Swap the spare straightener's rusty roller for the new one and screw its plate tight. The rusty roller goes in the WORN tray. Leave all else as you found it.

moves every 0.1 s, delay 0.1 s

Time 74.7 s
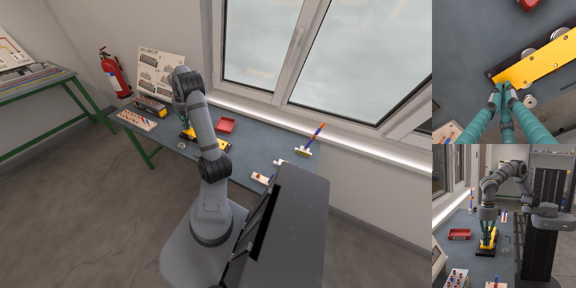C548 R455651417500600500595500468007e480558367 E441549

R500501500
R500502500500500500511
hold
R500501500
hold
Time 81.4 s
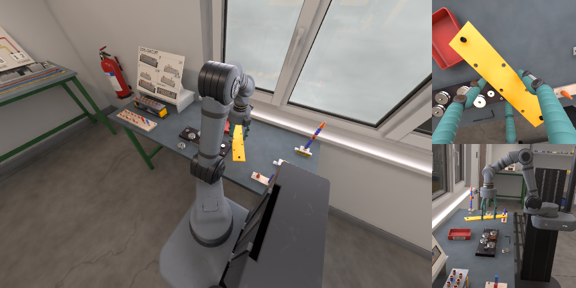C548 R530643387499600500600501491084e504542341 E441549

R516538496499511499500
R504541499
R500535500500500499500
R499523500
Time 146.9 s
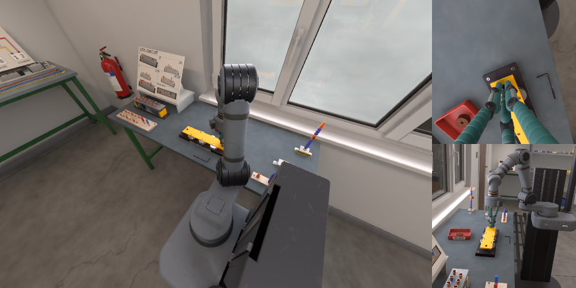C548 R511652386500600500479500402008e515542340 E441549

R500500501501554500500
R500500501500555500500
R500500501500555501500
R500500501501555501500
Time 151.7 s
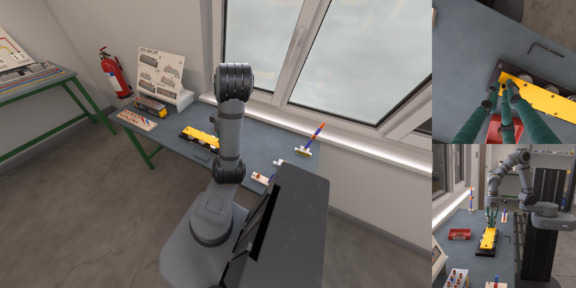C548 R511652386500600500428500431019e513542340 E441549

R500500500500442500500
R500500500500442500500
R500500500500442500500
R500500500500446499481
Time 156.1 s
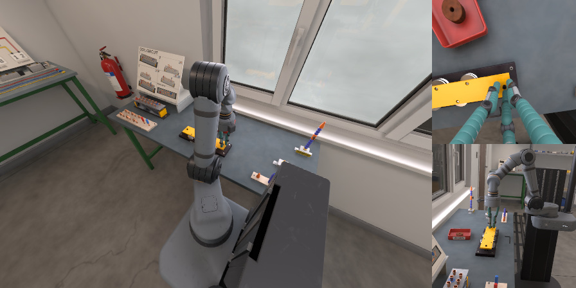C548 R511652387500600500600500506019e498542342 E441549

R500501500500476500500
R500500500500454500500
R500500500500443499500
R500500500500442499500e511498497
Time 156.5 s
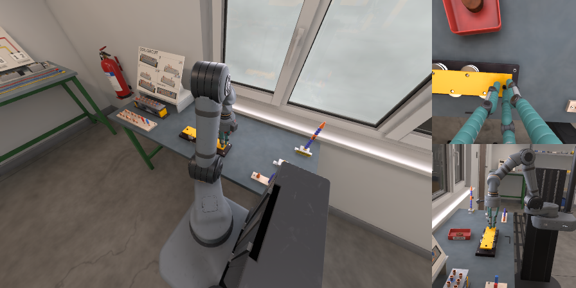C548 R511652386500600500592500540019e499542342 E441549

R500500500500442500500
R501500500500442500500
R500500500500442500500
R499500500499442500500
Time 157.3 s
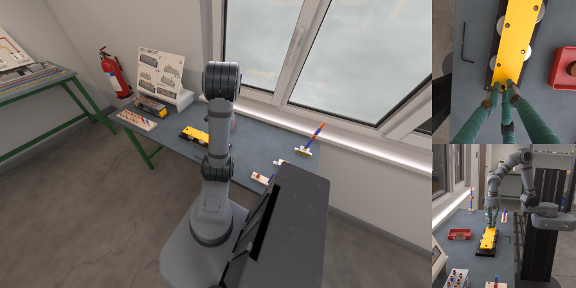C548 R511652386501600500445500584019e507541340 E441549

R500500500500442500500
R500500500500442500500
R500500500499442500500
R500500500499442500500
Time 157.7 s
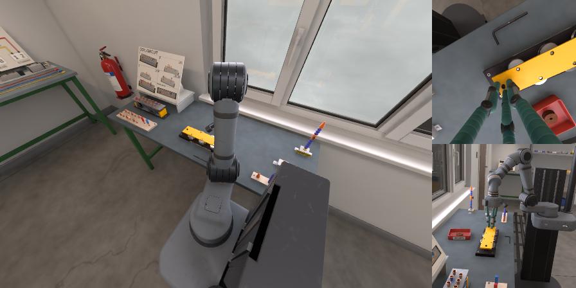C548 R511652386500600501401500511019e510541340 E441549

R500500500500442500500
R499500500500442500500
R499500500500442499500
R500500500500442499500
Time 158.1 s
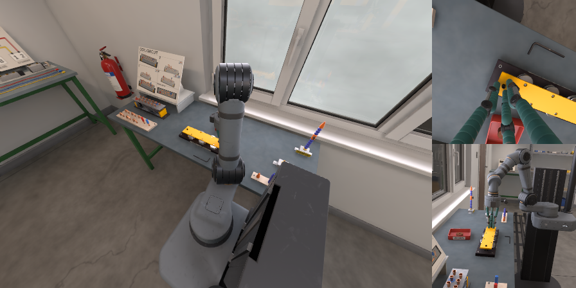C548 R511652386500600500427500431019e513542340 E441549

R500500500500442500500
R500500500500441500500
R500500500500441499500
R500500500500446499481
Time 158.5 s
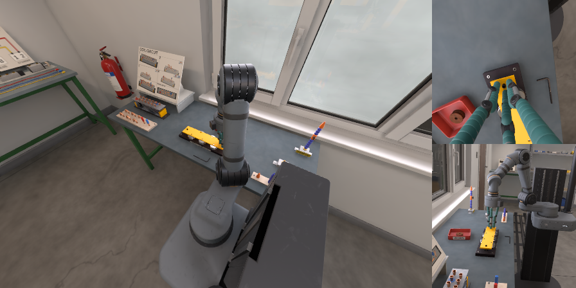C548 R511652386500600500506500400019e516542340 E441549

R500500500500466500500
hold
hold
R499499501500500500500
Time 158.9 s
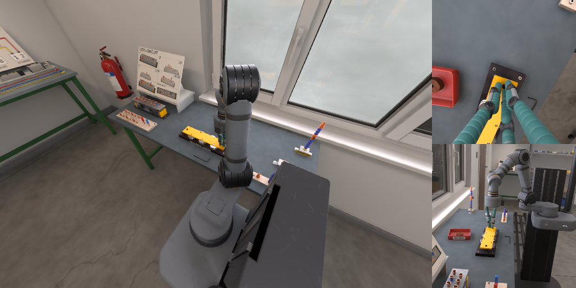C548 R511652386500600500555500417010e517543340 E441549

hold
R499499501500505500500
R499499501501525500500e501500500
R499499501501546501500
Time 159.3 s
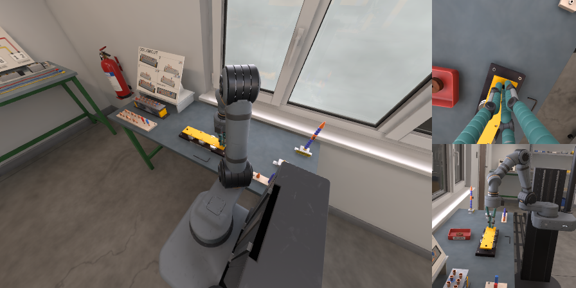C548 R511652386500600500554499416009e517543340 E441549

R499499501501557501500
R499499501500559501500
R499499501500559501500
R499499501500559501500
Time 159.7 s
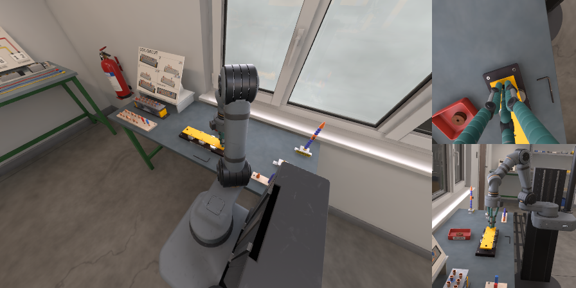C548 R511653386501600500480500402009e516542340 E441549

R499499501500559501500
R499499501500559501500
R499499501501559501500
R499499501501559500500
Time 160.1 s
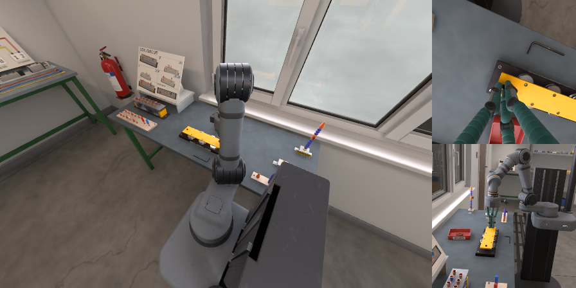C548 R511653386500600499412500452009e513542340 E441549

R499499501501559500500
R499499501500558501500e495500500
R500499501501559501500
R500500501501559501500
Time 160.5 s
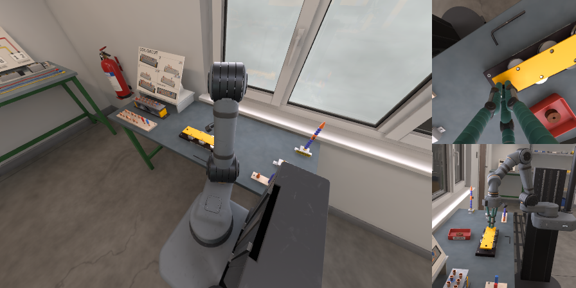C548 R511653386500600499407501536009e510542341 E441549

R499500501501559500500
R500500501500558500500
R500500501500558500500
R500499501501559500500
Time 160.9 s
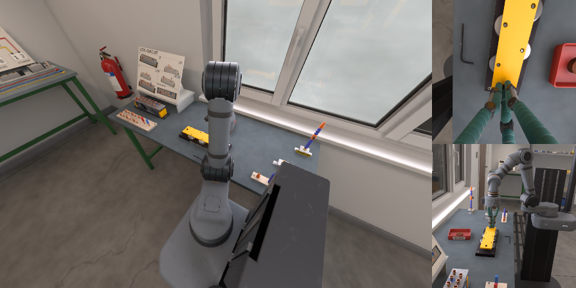C548 R511653386500600500468500595009e506541341 E441549

R500499501501559500500
R500499501501558500500e494500501
R500500501500558501500
R500500501500558501500
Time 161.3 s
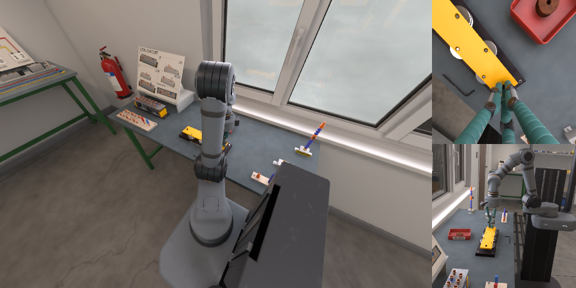C548 R511653386500600500552500585009e502541341 E441549

R500499501500558500500
R500499501500554499500
R500499501501534500500
R500499501501513500500
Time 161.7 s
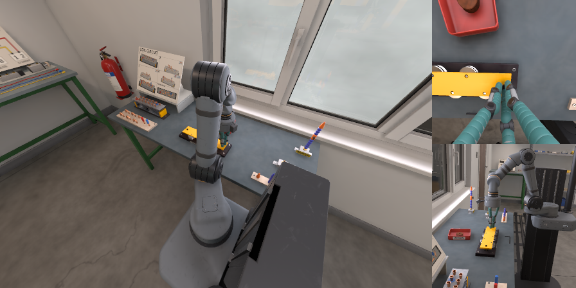C548 R511653386500600499599500517009e499542342 E441549

hold
hold
R500499501500499500510
hold
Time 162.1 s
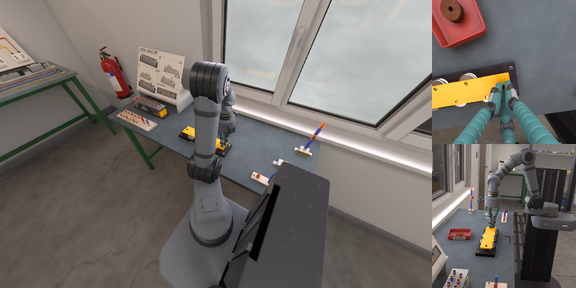C548 R511653386500600500600500505009e498542342 E441549

hold
hold
R500500500500496500500
R500501500500476499500
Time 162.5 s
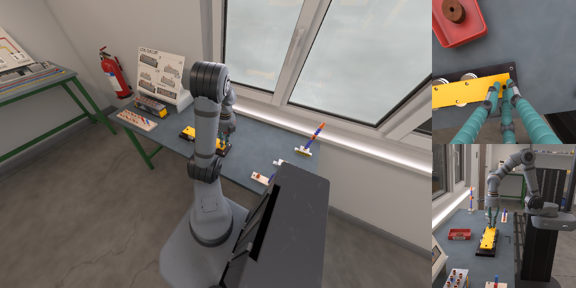C548 R511652386500600500600500506019e498542342 E441549

R500501500500454499500
R501500499500443499500
R501500500500441500500e512500498
R500500500499442500500
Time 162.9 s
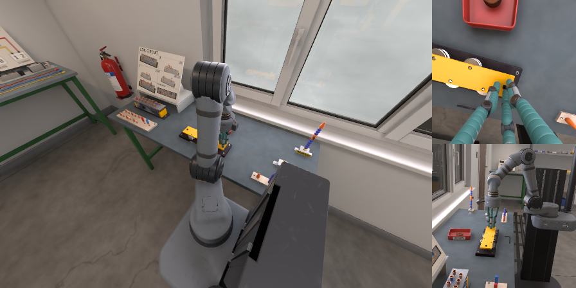C548 R511653386501600500581499559019e500542341 E441549

R500500500499442500500
R500500500500442500500
R500500500500442500500
R500500500500442500500
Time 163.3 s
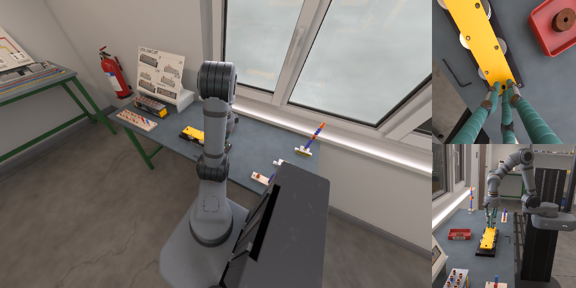C548 R511652386501600500507500600019e504541341 E441549

R500500500500441500500
R500500500500441500500
R500500500500442500500
R499500500500442500500e512501499
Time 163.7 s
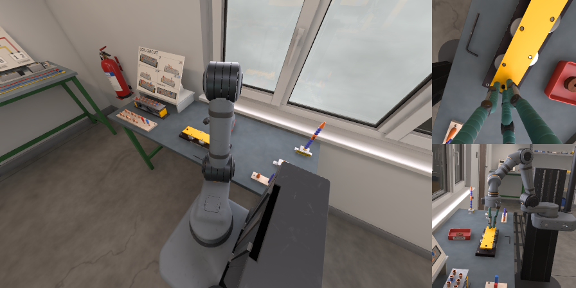C548 R511652386501600500428500569019e507541340 E441549

R499500500500442500500
R500500500499442500500
R500500500499442500500
R500501500500442500500
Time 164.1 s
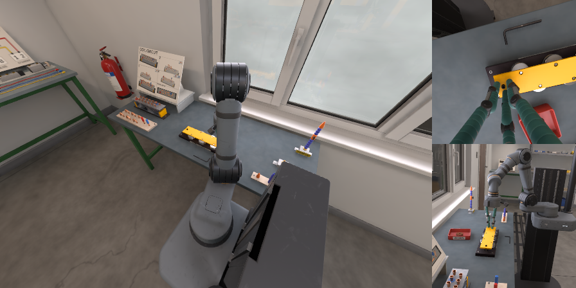C548 R511652386500600500401500489019e511542340 E441549

R500500500500442500500
R501500499500442499500
R500500500500442499500
R500500500500441500500
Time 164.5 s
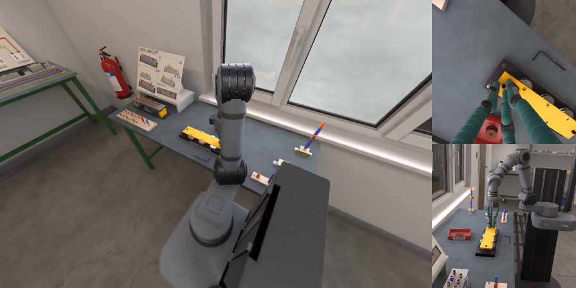C548 R511652386500600500444500417019e514542340 E441549

R500500500500441500500
R500500500500442500500
R500500500500446499481
R500500501500466500500
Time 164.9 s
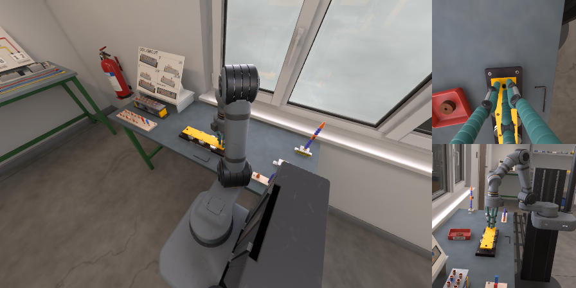C548 R511652386500600500528500404019e517543340 E441549

R500500500500488500500
hold
R499500501500500500500
hold
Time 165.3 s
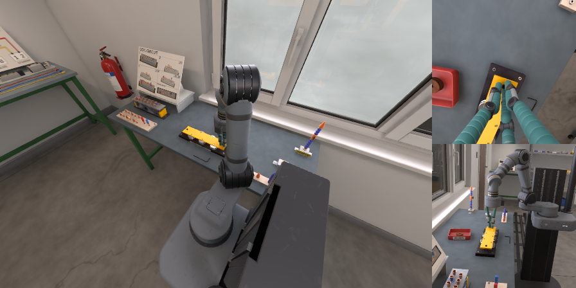C548 R511652386500600500555500417009e517543340 E441549

R499500501500504500500
R499500501501525500500
R499500501501547501500
R499500501500557501500
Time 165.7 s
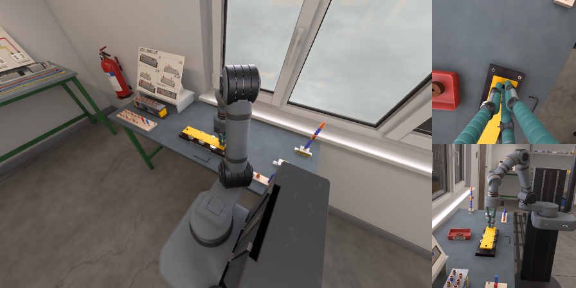C548 R511652386501600500543500410009e517543340 E441549

R499500501500559501500e497500501
R499500501500559501500
R499500501501559501500
R499500501501559501500
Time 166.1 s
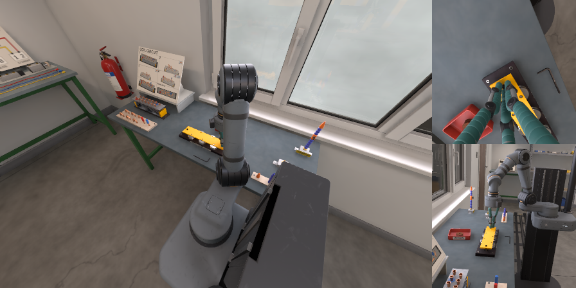C548 R511652386501600500460500408008e515542340 E441549

R499500501500559501500
R499500501500559501500
R499500501501559501500
R499500501501559501500
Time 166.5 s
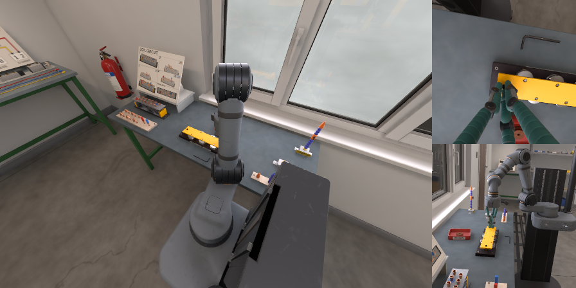C548 R511652386500600499404500472008e512542340 E441549

R499500501500559501500
R499500501500559500500e494500501
R499500501501559500500
R500500501501559501500
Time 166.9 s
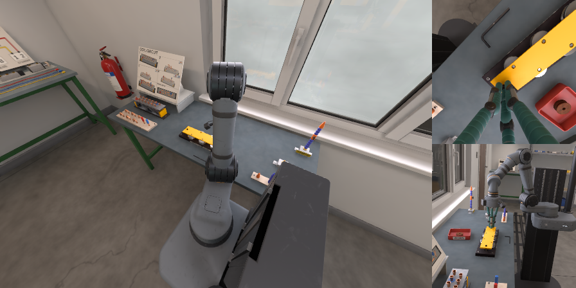C548 R511652386500600499417501555008e509541341 E441549

R500500501501559501500
R500500501500559500500
R500500501500559500500
R500500501500559500500
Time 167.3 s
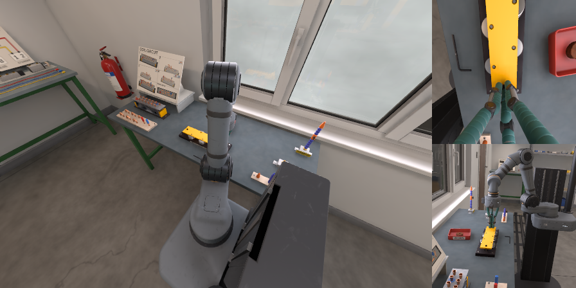C548 R511652386500600500489500599008e505541341 E441549

R500500501501559500500
R500500501501559500500
R500500501500559500500e494500501
R500500501500558501500
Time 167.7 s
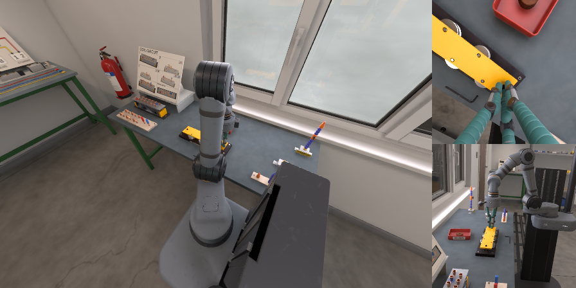C548 R511653386500600500569500572008e501542341 E441549

R500500501501554501500
R500500501501535500500
hold
R500500501500502500500
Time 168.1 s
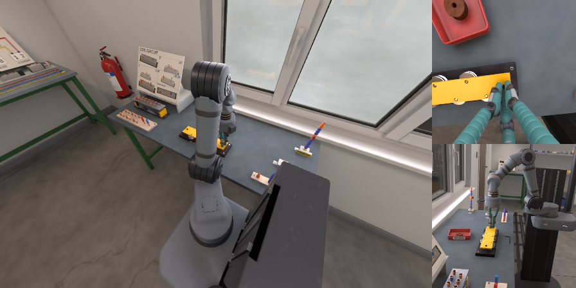C548 R511653386500600500600500508008e499542342 E441549

hold
hold
R500500501500499500510
hold
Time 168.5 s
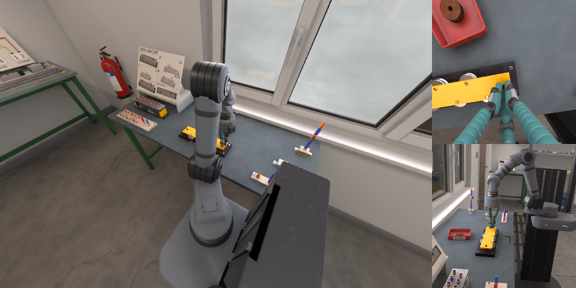C548 R511653386500600500600500505008e499542342 E441549

hold
hold
R500501499500496500500
R500501499500476500500
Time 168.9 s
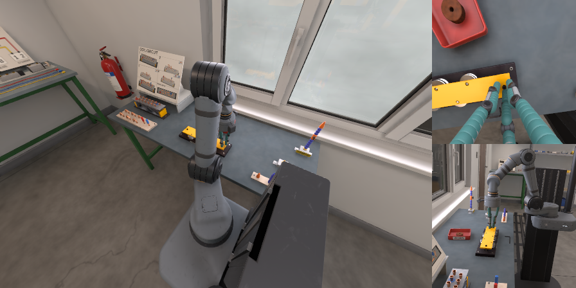C548 R511652387500600500600500507018e499542342 E441549

R500501500500454499500
R501501499500443499500
R501501499500441499500
R501501500500441500500
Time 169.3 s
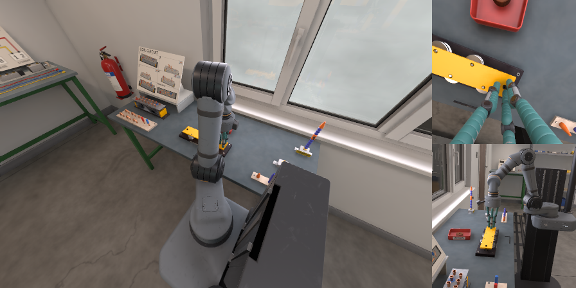C548 R511652386501600500575500567018e500542342 E441549

R501501500500441500500e513499499
R501501500500441500500
R500501500500441500500
R500501499499441500500
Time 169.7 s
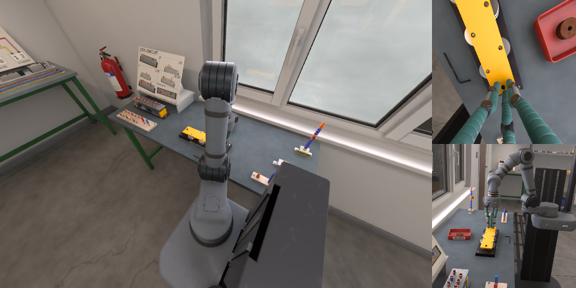C548 R511652387500600500496500600019e504541341 E441549

R500501499500442499500
R501501499500442499500
R501501500500442499500
R501501500499441499500
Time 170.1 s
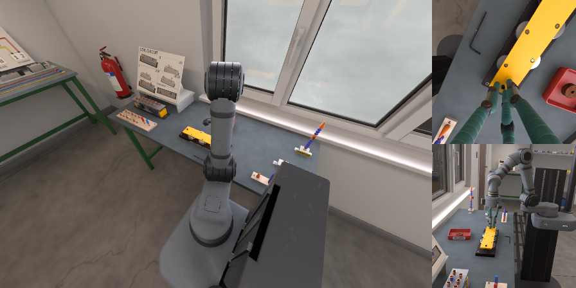C548 R511652387500600500421500562018e508541341 E441549

R501501500499441500500
R500501500500442500500
R500501500500442500500
R500501501500442500500
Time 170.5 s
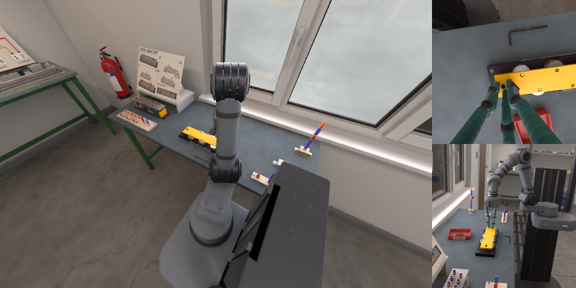C548 R511652386500600500402500479018e511542341 E441549

R501501501500442500500
R501501500500441499500
R500501499501441499500
R501501499500442499500
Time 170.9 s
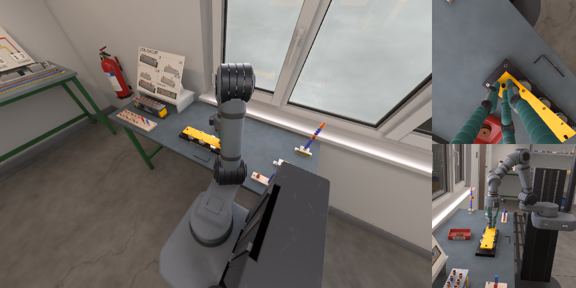C548 R511652387500600500454500411019e514542340 E441549

R501501499500442499500e509503500
R501501500500441499500
R502501500500445499481
R500501501500466500500
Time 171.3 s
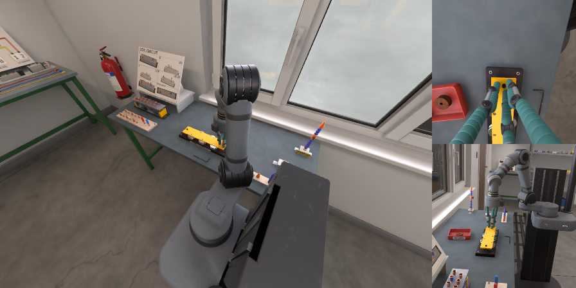C548 R511652386500600500537500407018e517543340 E441549

R500501501500488500500
hold
hold
hold
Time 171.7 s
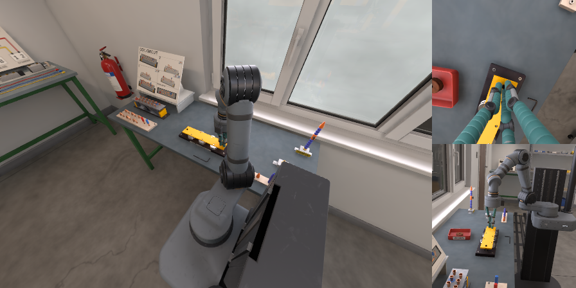C548 R511653386500600500555499417009e518543340 E441549

R499500501500504500500
R499500501500524501500
R499500501501546501500
R499500501501557500500
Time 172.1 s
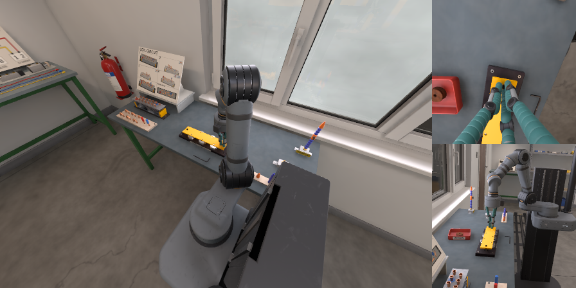C548 R511653386500600499534499406008e517543340 E441549

R499500501500559501500
R499500501501560501500
R499500501501559501500
R499500501501559501500
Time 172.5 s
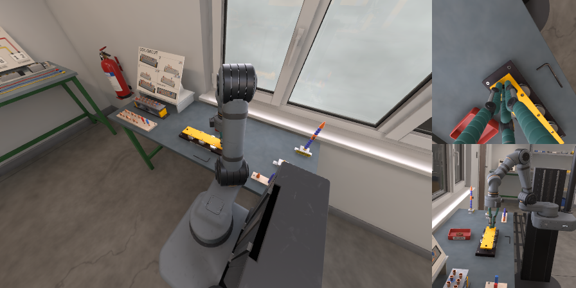C548 R511653386500600500450500414008e515542340 E441549

R499500501500559501500
R499500501500560501500e495500501
R499500501501560500500
R499500501501559500500
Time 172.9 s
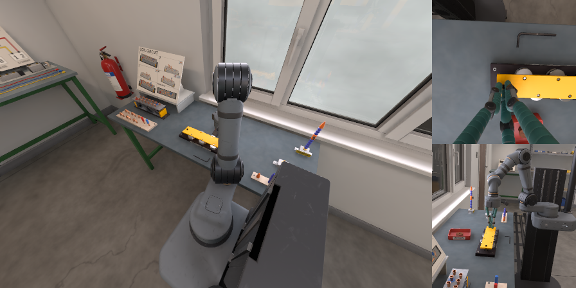C548 R511653386500600499401500483008e512542341 E441549

R499500501501559501500
R500500501500559501500
R500500501501559501500
R500500501501559500500
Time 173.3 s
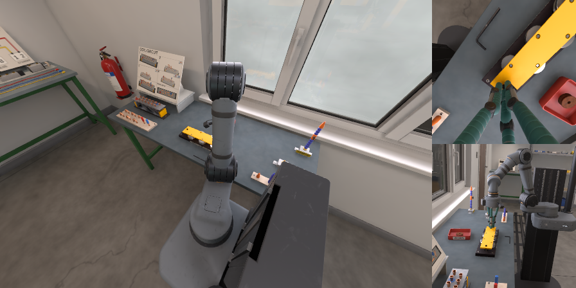C548 R511653386500600499424501565008e509542341 E441549

R500500501501558500500e494500501
R500500501501558500500
R500500501501559500500
R500500501501559500500
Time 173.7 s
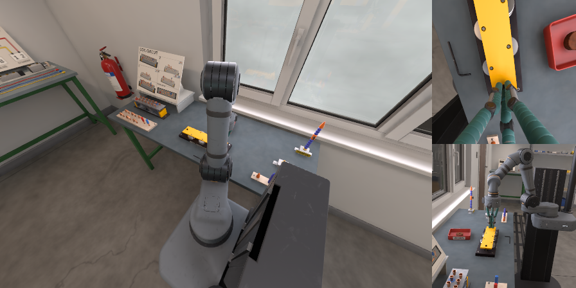C548 R511653386500600500501500600008e505541341 E441549

R500500501501558500500
R500500501501558500500
R500500501500554500500
R500501501500535500500
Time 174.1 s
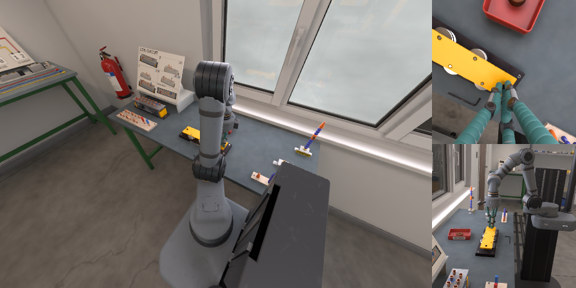C548 R511653386500600500577500564008e501542342 E441549

hold
R500501501501502500500
hold
hold
R500501501500500500510
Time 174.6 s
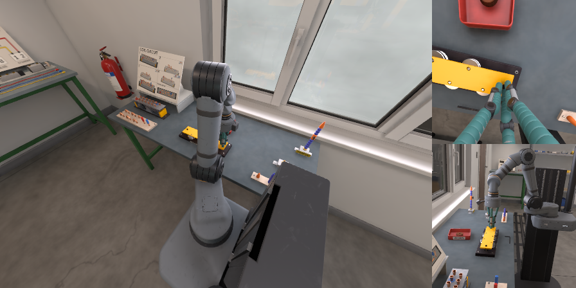C548 R511653386500600500589500546008e500542342 E441549

hold
hold
hold
R500499499
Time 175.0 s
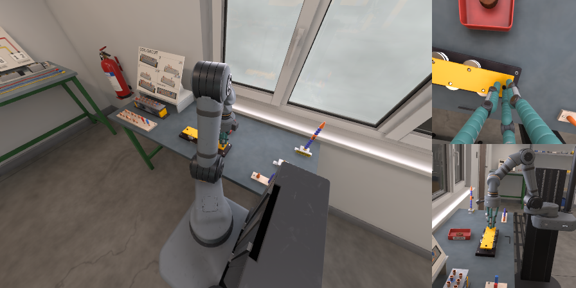C548 R511652387500600500589500546018e500542342 E441549

R500486499
R499472499500495500511
R493473496500478500500e500495480
R486482494500460500500e502497483
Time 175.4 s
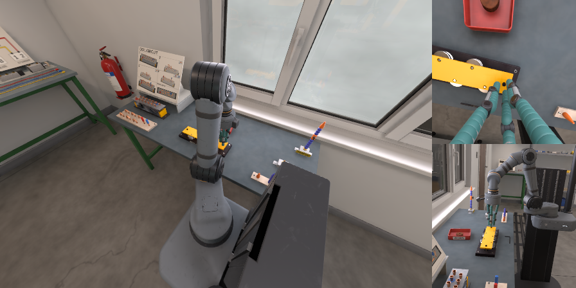C548 R511646386500600500588500548019e499541338 E441549

R483491493499452500500
R483496493499449500500
R483499493500449500500
R483500493500450500500
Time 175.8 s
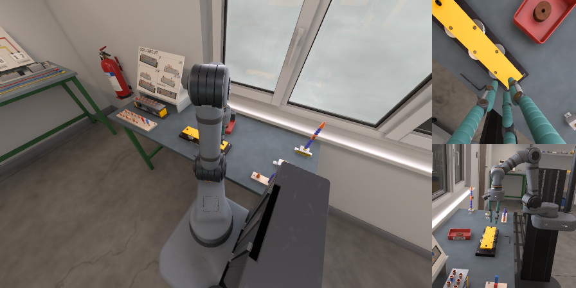C548 R505641384501600500540500592029e499540332 E441549

R483500493499450500500
R483501493499449500500
R483501494500449500500
R483500493500450500500
